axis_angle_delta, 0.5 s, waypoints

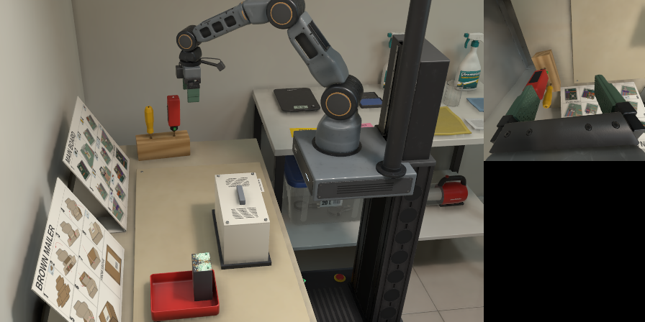R 508 -239 1084, 1 0 -100, -9 100 0, 94. Base. Camera 595 1575 1920, -12 -84 -52, -99 13 2

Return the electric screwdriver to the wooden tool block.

position: -0.2 0.3 0.0; rotation: 0.93 0.36 0.03 0.2
base: 0.0 0.0 0.0
